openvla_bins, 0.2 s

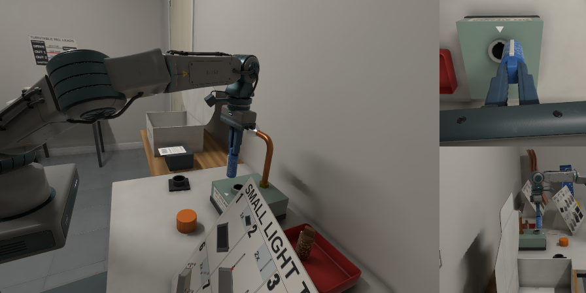R 44 6 621, -7 93 37, -50 -35 79, 11. Camera 462, 7 -92 -38

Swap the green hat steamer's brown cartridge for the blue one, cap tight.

141 141 123 128 138 134 0
